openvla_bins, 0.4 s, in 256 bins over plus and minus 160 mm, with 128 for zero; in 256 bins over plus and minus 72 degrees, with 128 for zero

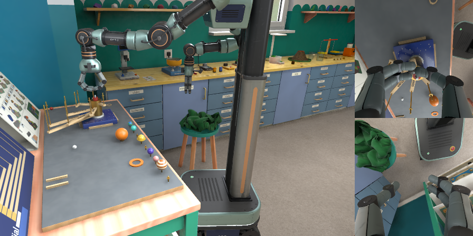R 67 -178 1525, -1 91 42, -10 42 -90, 60, tips 0 -39 146, 12 38 146, -12 38 146. L -381 -123 1124, -2 92 39, 98 -6 19, 0, tips 0 10 128, 12 -5 127, -12 -10 129. Base. Camera 477, 1 -92 -39

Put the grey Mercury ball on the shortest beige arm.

128 128 128 128 128 128 121 128 128 128 128 128 128 128 128 128 127 128 130 129 55 97 0 128 128 128 128 128 128 128 128 128 128 128 128
